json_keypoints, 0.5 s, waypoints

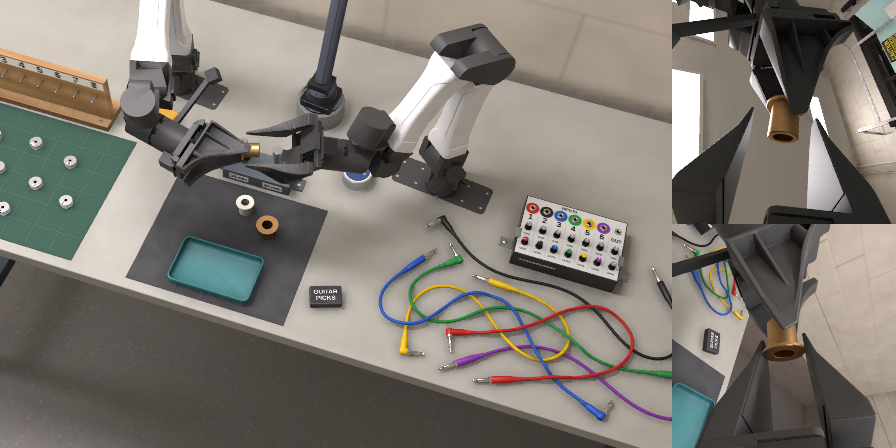R 343 3 262, 7 99 -13, 26 10 96, 34. L 336 16 264, 56 -72 41, 82 39 -43, 54. Camera 1238 493 1562, -53 -18 -83, -41 91 6
{"right": {"points": [335.3, -115.7, 277.2, 336.1, 0.3, 236.3, 350.2, 6.0, 288.1]}, "left": {"points": [269.6, 102.1, 214.2, 366.6, 29.8, 247.9, 306.1, 1.2, 279.4]}}

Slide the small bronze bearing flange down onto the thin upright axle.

{"right": {"points": [335.4, -115.7, 277.2, 337.5, 0.8, 241.1, 349.0, 5.4, 283.3]}, "left": {"points": [269.7, 102.0, 214.5, 350.5, 22.1, 256.8, 322.4, 8.8, 271.4]}}
